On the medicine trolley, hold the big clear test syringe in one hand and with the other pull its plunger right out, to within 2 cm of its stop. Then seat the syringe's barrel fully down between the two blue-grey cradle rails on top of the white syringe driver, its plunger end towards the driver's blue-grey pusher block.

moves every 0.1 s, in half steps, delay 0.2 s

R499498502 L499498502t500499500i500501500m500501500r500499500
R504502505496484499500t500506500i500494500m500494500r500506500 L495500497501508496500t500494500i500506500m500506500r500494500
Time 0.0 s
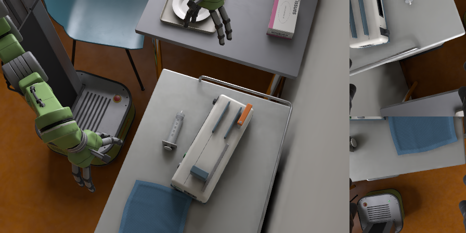C567 R447763327521598495454505411126t518426647i518574647m482574647r482426647e394739385 L524763436501593463427526563126t518574647i518426647m482426647r482574647e458737486

R510506507489462499500t500512500i500489500m500489500r500511500 L489504491502518491500t500488500i500512500m500512500r500488500
R515510508483446499500t500511500i500489500m500489500r500511500 L485506484502526487500t500489500i500512500m500512500r500488500
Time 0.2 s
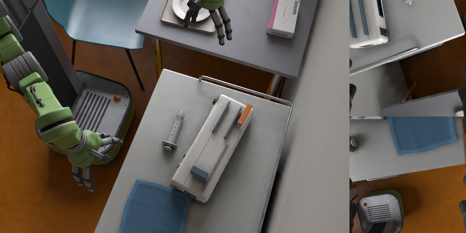C567 R447763327521598494458504409126t518427647i518572647m482572647r482428647e394740385 L524763436501593463428527564126t518572647i518428647m482428647r482572647e457737485

R517510508483442499500t500509499i500489499m500489499r500511499 L484508480504530484500t500491500i500511500m500511500r500489500
R517510510483442499500t500506500i500489500m500489500r500511500e506518505 L481508478506532484500t500494500i500511500m500511500r500489500
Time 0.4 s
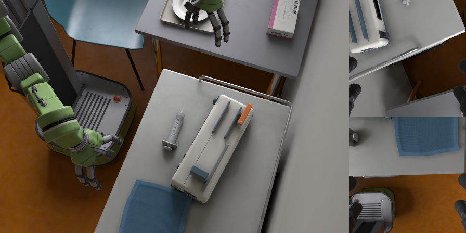C567 R449764328523597493476498403111t518437647i518564647m482564647r482436647e394743385 L522764434502593464436529571110t518563647i518437647m482437647r482563647e456737485

R519510509481442499500t500505500i500489500m500489500r500511500e502510508 L482508480506532484500t500495500i500511500m500511500r500489500
R517510510481442499500t500506500i500488500m500488500r500512500e501508512 L482510480504532484500t500495500i500511500m500511500r500489500
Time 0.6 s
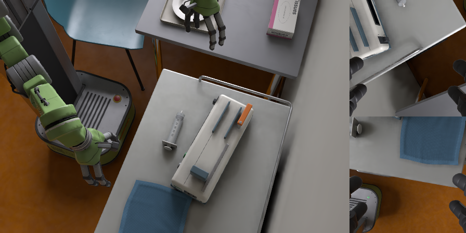C567 R451766329524597492498492400101t518441647i518557647m482557647r482443647e395745385 L521765432504594465447531579100t518559647i518443647m482443647r482557647e455738483

R517510510482444501500t500507500i500489500m500489500r500511500e500512506 L484510480504534484500t500493500i500511500m500511500r500489500
R517508510480444502500t500508500i500489500m500489500r500511500 L484510480506534486500t500492500i500511500m500511500r500489500
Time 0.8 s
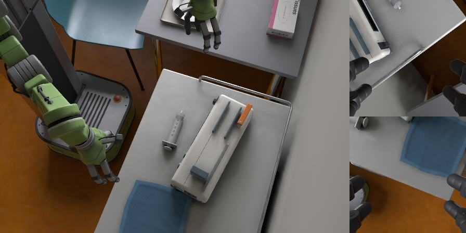C567 R454767329526596491519485403091t518444647i518551647m482551647r482449647e395746387 L519766429505594467458532585090t518556647i518449647m482449647r482551647e453739482

R517510510479442500500t500508500i500495500m500495500r500505500 L484510480506532486500t500491500i500512500m500512500r500488500
R517510508479442500500t500508500i500496500m500496500r500504500 L483510478506532486500t500491500i500512500m500512500r500488500
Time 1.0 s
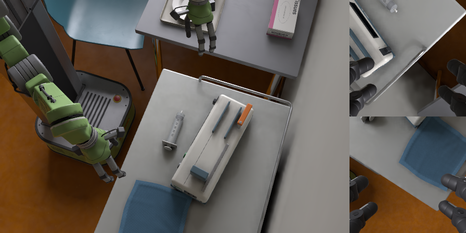C567 R456768330528595489539479410080t518449647i518544647m482544647r482456647e395748387 L517767427506595468472532590079t518551647i518456647m482456647r482544647e452739481

R517510508478444502500t500509500 L482512480506532486500t500491500i500511500m500511500r500489500
R517510510478444502500t500503500i500488499m500488499r500512499 L482512480506532486500t500492500i500505500m500505500r500495500
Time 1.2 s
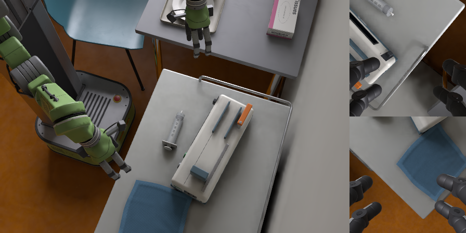C567 R458770331530595488557472423072t518454647i518542647m482542647r482458647e395751387 L516768424508595470485531594067t518546647i518463647m482463647r482537647e450740480

R517510510478444502500t500499500i500499500m500499500r500501500 L482512480506534486500t500490500i500504500m500504500r500496500
R517510510476444503500t500502500i500498500m500498500r500502500 L484512480506534486500t500499499
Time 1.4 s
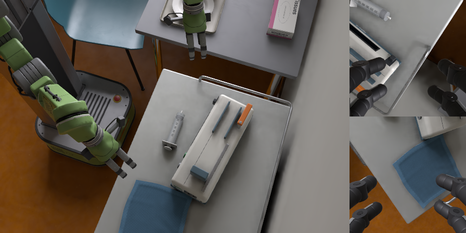C567 R460771331532594487572467439065t518458647i518539647m482539647r482461647e396753388 L514770422509595471498529596056t518540647i518468647m482468647r482532647e449741479

R517510510476444503500i500505500m500505500r500495500 L484512480506532486500t500493499i500513497m500513497r500487497
R517510510476444505500t500503500i500503500m500503500r500497500 L484514480507532488500t500497500i500501500m500501500r500499500
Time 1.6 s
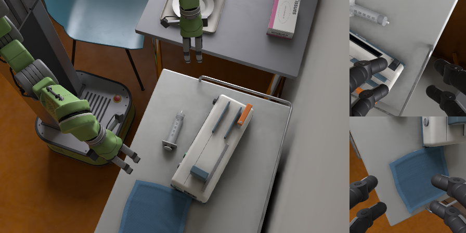C567 R462772332534593485583463458064t518457647i518537647m482537647r482463647e396756388 L513771419510595472512527596051t518536647i518469647m482469647r482531647e447741478

R519508509474446505500 L482514480507532488500t500495500
R519510509474446503500 L482514480507534488500t500497500i500499500m500499500r500501500
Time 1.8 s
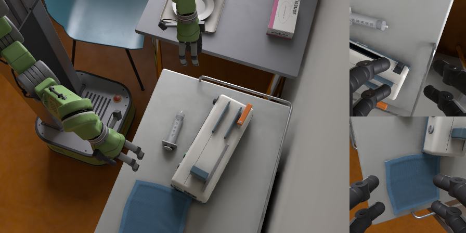C567 R464773333535592485590462479063t518460647i518539647m482539647r482461647e397758388 L511773417512596473524523594042t518533646i518475646m482475646r482525646e446742476

R517510510474446503500e501514502 L484514480509534487500i500497500m500497500r500503500e489496491
R517510510474446505500 L484514480509532487500
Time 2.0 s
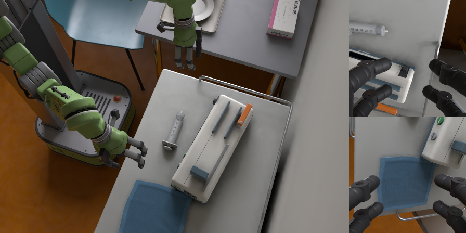C567 R466775333537591483593463502064t518460647i518540647m482540647r482460647e398761389 L509775415513596475537519591044t518532646i518472647m482472647r482528647e444742475

R517510510473446506500 L482516480507532488500
R517510510473446506500 L482518480507534490500
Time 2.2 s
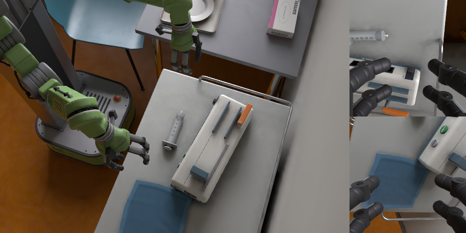C567 R469776334539590482591466523064t518460647i518540647m482540647r482460647e398762389 L508776412514596476549514586043t518531646i518471646m482471646r482529646e443742474

R517510510471446506500 L484516480509534489500
R517510510471448506500 L484516480509534489500
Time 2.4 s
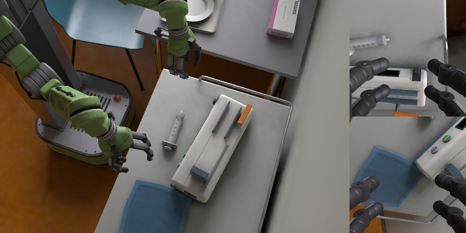C567 R471777335541589481585471545064t518460647i518540647m482540647r482460647e398764390 L506779410515596477560509580044t518530646i518470646m482470646r482530646e442742473

R517510510471448506500 L484518480509532489500
R517510510471448506500 L482518480509532489500
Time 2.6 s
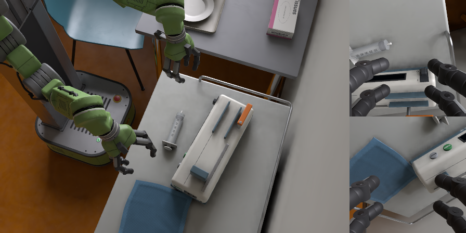C567 R473778335542588479575479563064t518460647i518540647m482540647r482460647e398766391 L505780407516596479570504572044t518530646i518470646m482470646r482530646e441743472

R517508510469448509500 L482518480509534489500
R517508510469448509500 L482518480509534489500
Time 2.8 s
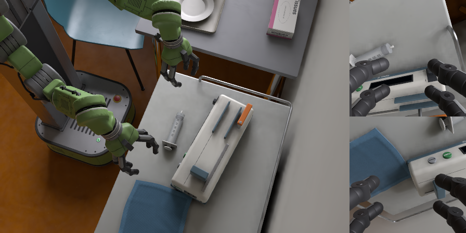C567 R475780336544587478561488578064t518460647i518540647m482540647r482460647e398768392 L503782405518596480578498563044t518530646i518470646m482470646r482530646e440743471

R517510510469448509500 L484518482509534489500
R517510510469448509500 L484520480510532491500
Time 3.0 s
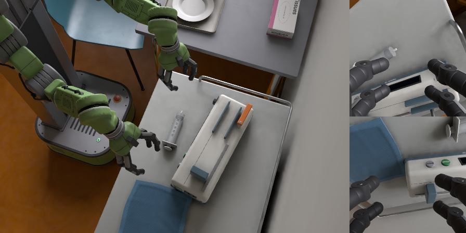C567 R477781337545586477545500589064t518460647i518540647m482540647r482460647e398769392 L501785402519596482585493552044t518530646i518470646m482470646r482530646e439743470

R519510509467450508500 L484520480510532491500
R517510510467450509500 L484520480512534490500
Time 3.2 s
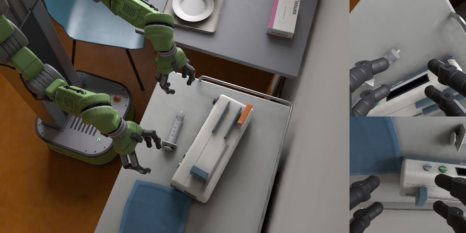C567 R479782337547585476527512596064t518460647i518540647m482540647r482460647e398770393 L500787400520596483590488541044t518530646i518470646m482470646r482530646e438744468

R517510510465450510500 L484520480512534490500
R517510510465450510500 L482522480510534491500
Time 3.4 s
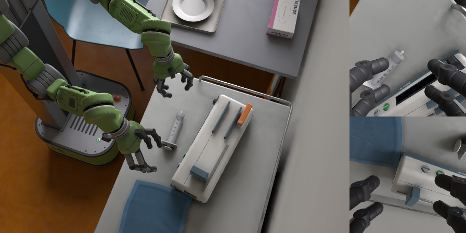C567 R481783338549584475509524597064t518460647i518540647m482540647r482460647e398771394 L498789398522596485594483529044t518530646i518470646m482470646r482530646e437744467

R517510510465450510500 L482522482510532491500
R517508510465452510500 L484520480512532490500
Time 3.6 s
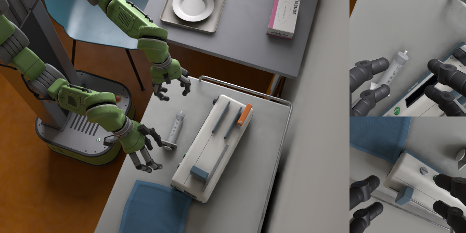C567 R483785339550582474490536593064t518460647i518540647m482540647r482460647e398772395 L496792395523596486597479516044t518530646i518470646m482470646r482530646e436744465

R517510510465452510500 L484522480512532492500
R517512510464452512500 L482524480512534492500
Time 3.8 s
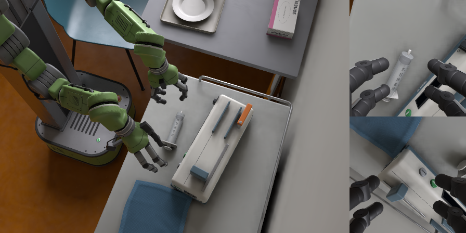C567 R486786339552581473472547584064t518460647i518540647m482540647r482460647e398773395 L495794393525596487597475503044t518530646i518470646m482470646r482530646e435744464

R517510510464452512500 L484524480512534492500
R517510510464454512500 L484522482511530495500e496492485
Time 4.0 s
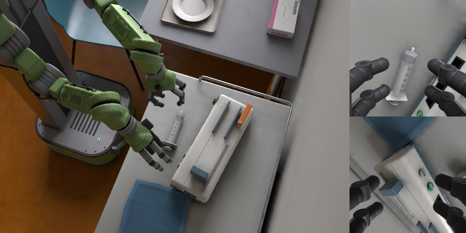C567 R488787340553580471456555571064t518460647i518540647m482540647r482460647e398774396 L493797390526596489596473490044t518530646i518470646m482470646r482530646e435744462

R517508510464454511500e499504504 L488516487509524495500e498490486
R513506509473466508500 L491510492505516496500
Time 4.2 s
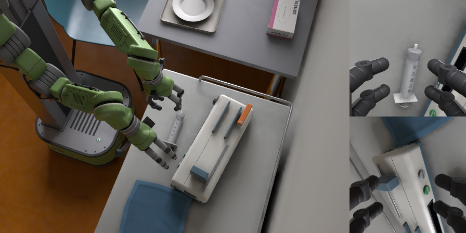C567 R490788341555578470442561554064t518460647i518540647m482540647r482460647e398775397 L492800388527596490593472477044t518530646i518470646m482470646r482530646e434743460

R506502507487484504500 L495504497501508498500
hold
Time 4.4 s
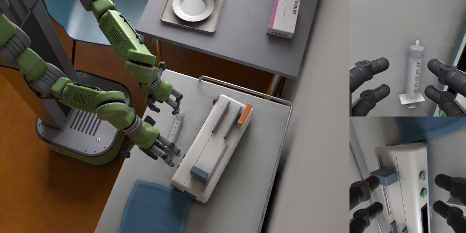C567 R491789341556577470433564539064t518460647i518540647m482540647r482460647e397775397 L491801387527596491591471470044t518530646i518470646m482470646r482530646e434743459

hold
hold
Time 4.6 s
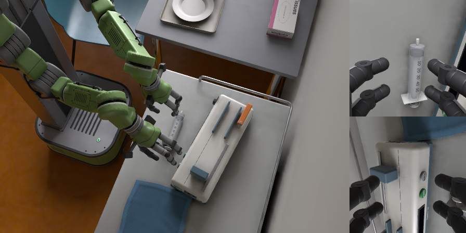C567 R492790341556577470432564536064t518460647i518540647m482540647r482460647e397775397 L491801387528596491590471469044t518530646i518470646m482470646r482530646e434743459

hold
L497496505
R497496503
hold
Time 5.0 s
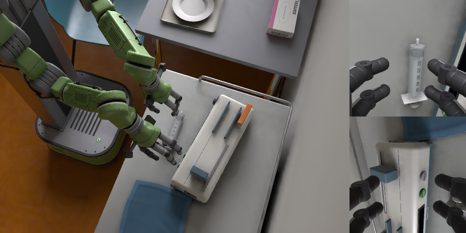C567 R492790341556577470432564536064t518460647i518540647m482540647r482460647e397775398 L491801387528596491591471469044t518530646i518470646m482470646r482530646e434743459

Re506514498 L499498504
hold
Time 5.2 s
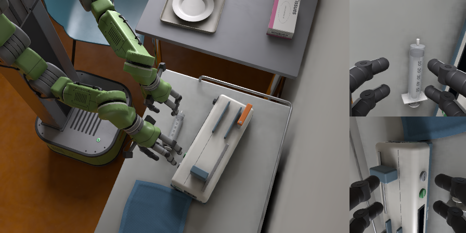C567 R492789341556577470432564536064t518460647i518540647m482540647r482460647e397775398 L491801387528596491591471469044t518530646i518470646m482470646r482530646e434743459

hold
Re504510499 L505510496
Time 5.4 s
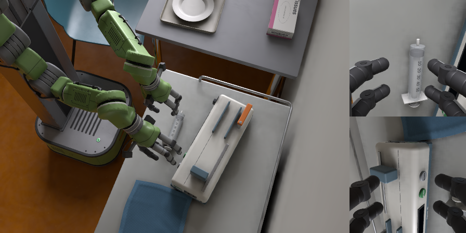C567 R492789341557577469433564536064t518460647i518540647m482540647r482460647e398776397 L491801387528596491591471469044t518530646i518470646m482470646r482530646e434743460

Re504510499 L512522490
Re504510499 L518534484
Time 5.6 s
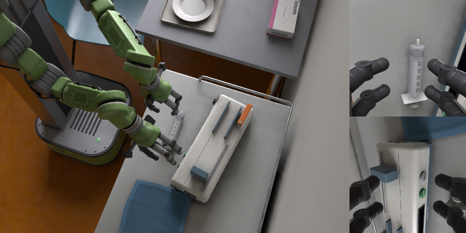C567 R492789341556577470433564536064t518460647i518540647m482540647r482460647e398776397 L491801387528596491591471469044t518530646i518470646m482470646r482530646e434743459

Re504510499 L524538481
Re504510499 L520534482500502500500
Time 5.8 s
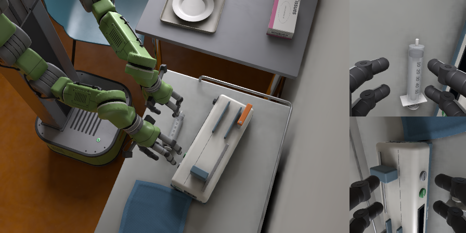C567 R492789341556577469433564536064t518460647i518540647m482540647r482460647e398776397 L493804385528596491591471469044t518530646i518470646m482470646r482530646e436743457

Re504510499 L515526487
R497496505 L507514496
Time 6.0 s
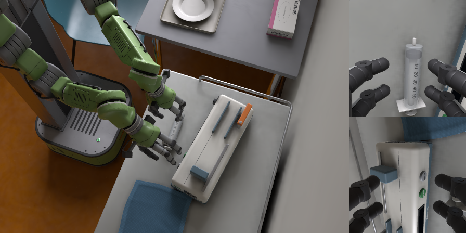C567 R492789341556577469433564536064t518460647i518540647m482540647r482460647e398776397 L495809383527596491591471469044t518530646i518470646m482470646r482530646e438742454

hold
L499496502
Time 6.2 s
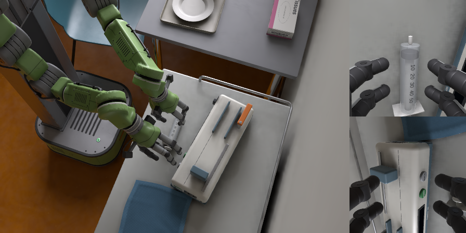C567 R492789341556577470433564537064t518460647i518540647m482540647r482460647e397776397 L497812381527596491591471469044t518530646i518470646m482470646r482530646e439742452

hold
L499500502
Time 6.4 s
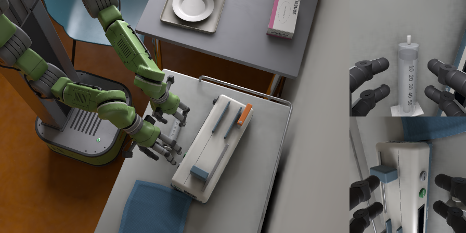C567 R491789342556577470433564536064t518460647i518540647m482540647r482460647e397776398 L497812381527596491590471469044t518530646i518470646m482470646r482530646e439742453

L502512501
L506524498
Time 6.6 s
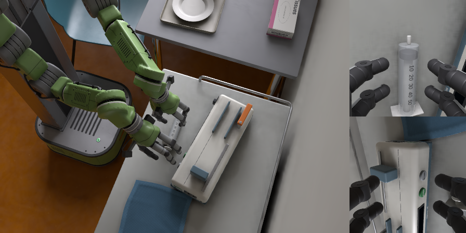C567 R491789342556577470433564536064t518460647i518540647m482540647r482460647e397776398 L497812381528596491590471469044t518530646i518470646m482470646r482530646e439742453

L508528498
L506524500t500498500i500502500m500502500r500498500
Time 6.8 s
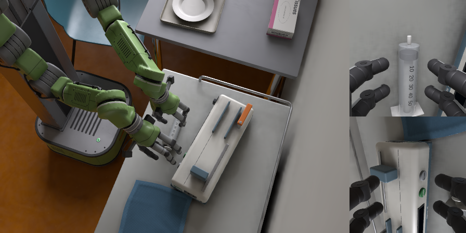C567 R491789342556577470433564536064t518460647i518540647m482540647r482460647e397776397 L498814381528596491590471469044t518530646i518470646m482470646r482530646e440743452

L504520501t500496500i500505500m500505500r500495500
L502514501t500496500
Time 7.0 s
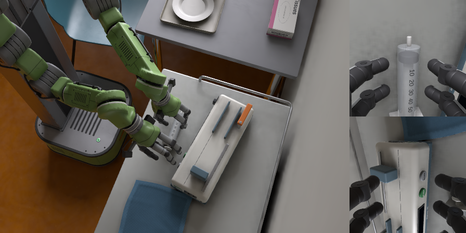C567 R492789342556577470433564537064t518460647i518540647m482540647r482460647e397776398 L498817380527596491590471469044t518530646i518470646m482470646r482530646e441743451

L501506502t500496500i500504500m500504500r500496500
Lt500496500i500504500m500504500r500496500
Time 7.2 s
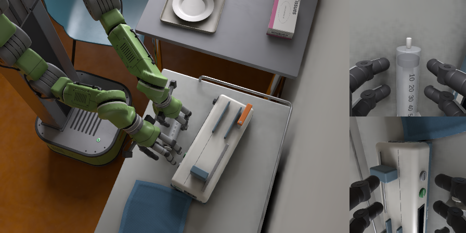C567 R492789342556577470433564536064t518460647i518540647m482540647r482460647e397776398 L499819380527596491590471468039t518528646i518473646m482473646r482527646e441743450

L499500504t500496500i500504500m500504500r500496500
Lt500496500i500504500m500504500r500496500
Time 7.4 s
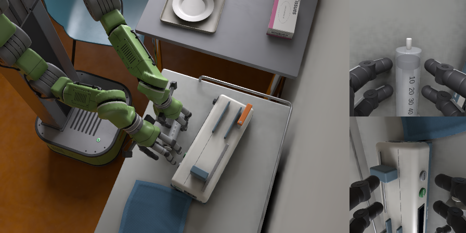C567 R491789342556577470433564536064t518460647i518540647m482540647r482460647e397776398 L499820380528596491590471469035t518526646i518475646m482475646r482525646e441743450

Lt500496500i500504500m500504500r500496500
Lt500496500i500504500m500504500r500496500
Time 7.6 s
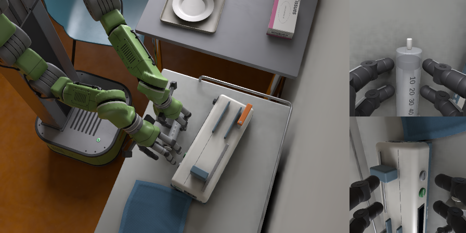C567 R491789342556577470433564536064t518460647i518540647m482540647r482460647e397776398 L499820380528596491590471469030t518523646i518477646m482478646r482523646e441743450

Rt500503500i500497500m500497500r500503500 L499494502t500497499i500505499m500505499r500495499
Rt500508500i500492500m500492500r500508500e505508496 L499480502t500488495i500519493m500519493r500481493e501494498
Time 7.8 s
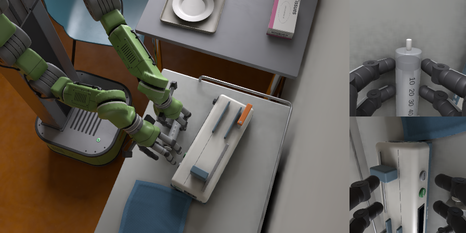C567 R491789342556577470433564536064t518460647i518540647m482540647r482460647e397776398 L499820380527596491590471469027t518521647i518479646m482479646r482521647e441743450

Rt500502500i500496500m500496500r500504500 L499462504t500479490i500531485m500531485r500469485e498490507
Rt500511498i500484497m500484497r500516497 L504440513497504497500t500476489i500534482m500534482r500466482
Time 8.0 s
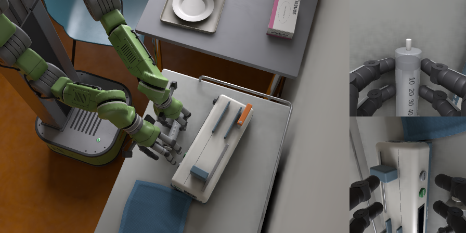C567 R491789342556577470433564536062t518461647i518539647m482539647r482461647e398776397 L499819380527596491590471469026t518521646i518479647m482479647r482521647e441743450

R499496504t500504500i500497500m500497500r500503500 L512426521493508492500r500467483
R496498522497502497500t500505500i500496500m500496500r500504500 L524434539492516486500t500478490i500533483m500533483
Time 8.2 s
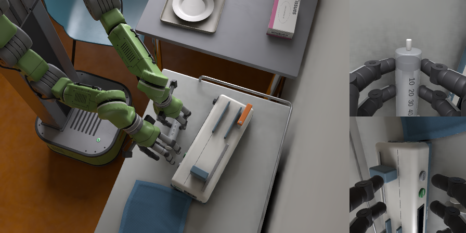C567 R492789342557577470433564537054t518465647i518535647m482535647r482465647e398776397 L500814380528596490590471468023t518519645i518480646m482480646r482519646e440742452

R497496540493504492500t500505499i500493499m500493499r500507499 L536444554490522480500
R499498561490508486500t500514497i500480495m500480495r500520495 L541456563487524477500
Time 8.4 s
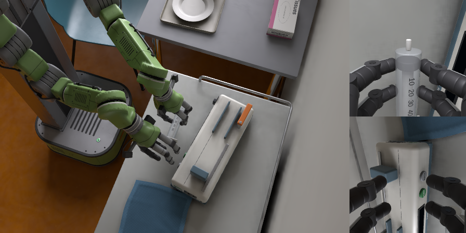C567 R492789342557577469433564537043t518470646i518529646m482529646r482471646e397777398 L501807383531594486588466466022t518519645i518481646m482481646r482519646e438744458

R499498575489510484500t500503500i500497500m500497500r500503500 L541462563487526477500
R498498588486512481500t500496501i500507502m500507502r500493502 L541466561487526477500
